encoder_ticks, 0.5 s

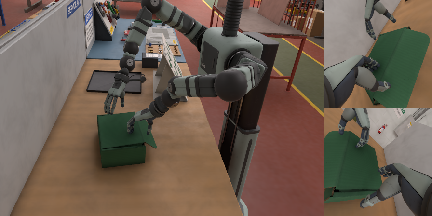R joints 126 8 20 105 -12 7 -47, 524 -21 121, 7 12 -99, 65 75 14, 81, tips 12 -10 103, 18 89 104, 4 90 105, -10 90 102. L joints 109 49 56 128 38 30 -49, 455 138 103, 5 -3 -100, -90 43 -5, 52, tips 13 -11 105, 17 -75 106, 4 -75 106, -11 -79 102. Torso joints 785. Base. Camera 697 1050 747, -29 -82 -49, -95 30 7
3479,2144,2281,3241,1908,2127,1509,81,12,-10,103,18,89,104,4,90,105,-10,90,102,3293,2609,2690,3506,2484,2392,1488,52,13,-11,105,17,-75,106,4,-75,106,-11,-79,102,785,0,0,2048

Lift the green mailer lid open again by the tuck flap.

3308,2198,2258,2870,1716,1777,1359,81,12,-11,104,18,89,104,4,90,105,-10,90,102,3354,2441,2740,3455,2624,2314,1736,65,12,-1,105,18,-79,105,4,-78,106,-11,-78,102,785,0,0,2048
